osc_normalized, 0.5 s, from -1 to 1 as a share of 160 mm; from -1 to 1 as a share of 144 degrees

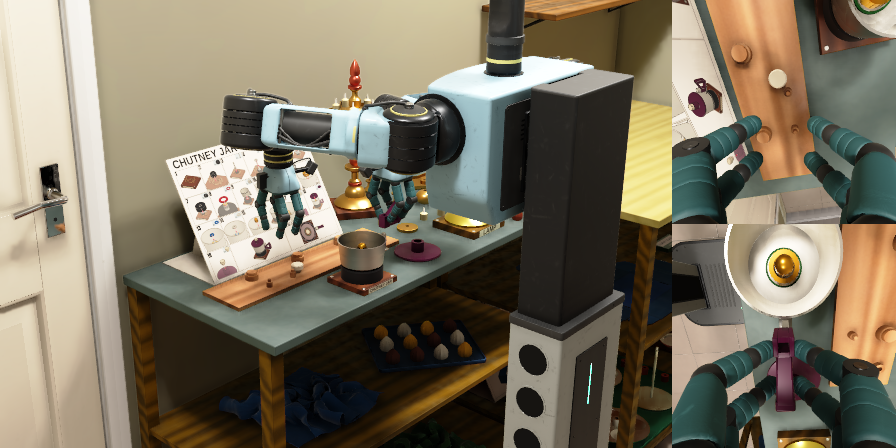R 376 -86 133, 0 0 -100, 100 -5 0, 12, tips 18 -14 131, 19 14 131, -19 14 130, -19 -12 131. L 503 120 129, 1 0 -100, -98 21 -1, 38, tips 18 27 131, 19 -27 131, -19 -27 131, -19 27 131. Base. Camera -919 1446 887, 64 -67 -36, -73 -69 -1

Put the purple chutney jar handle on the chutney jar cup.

[0.012, -0.005, -0.067, 0.000, -0.004, 0.001, 1.00, 0.000, 0.000, 0.000, 0.000, 0.000, 0.000, 0.000, 0.000, 0.000, 0.000, 0.000, 0.000, 0.000, 0.000, 0.000, 0.000, 0.000, 0.000, 0.32, 0.000, 0.000, 0.000, 0.000, 0.000, 0.000, 0.000, 0.000, 0.000, 0.000, 0.000, 0.000, 0.000, 0.000, 0.000]
